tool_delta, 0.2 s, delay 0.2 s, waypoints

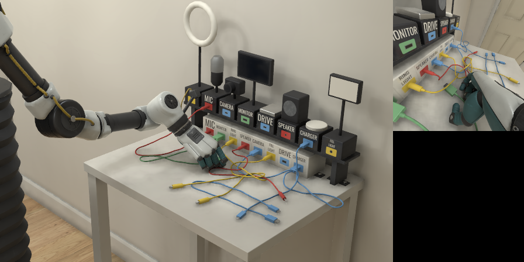R 55 812 1591, 29 91 29, 71 0 -71, 21, tips 17 22 107, 17 71 108, 6 43 74, -10 40 66, -21 39 60. Base. Camera 809, 0 41 91, 100 -1 0

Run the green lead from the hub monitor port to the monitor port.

R499499501500500500504t498498500i499503501m500500500r500500500l500501499 B500500500
